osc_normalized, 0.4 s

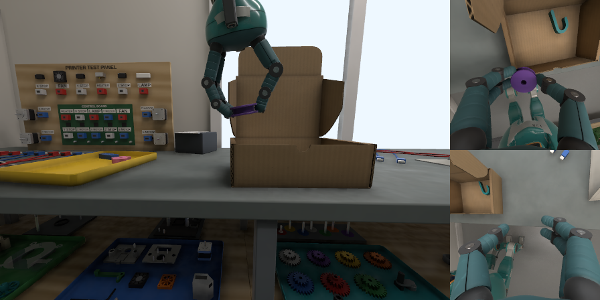R 419 -353 992, 33 19 -92, 6 -98 -18, 53, tips 0 -36 146, 12 35 147, -12 34 146. L 463 -18 930, 7 -14 -99, -20 -97 12, 32, tips 0 24 145, 12 -22 146, -12 -26 146. Base. Head 2 8. Camera 180 3 898, 99 3 -14, 3 -100 0

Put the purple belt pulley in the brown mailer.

[0.000, 0.000, 0.000, 0.000, 0.000, 0.000, 0.15, 0.000, 0.000, 0.000, 0.000, 0.000, 0.000, 0.000, 0.000, 0.000, 0.099, -0.554, -0.076, 0.000, 0.000, 0.000, 0.74, 0.000, 0.000, 0.000, 0.000, 0.000, 0.000, 0.000, 0.000, 0.000, 0.000, 0.000, 0.000, 0.000, 0.000]
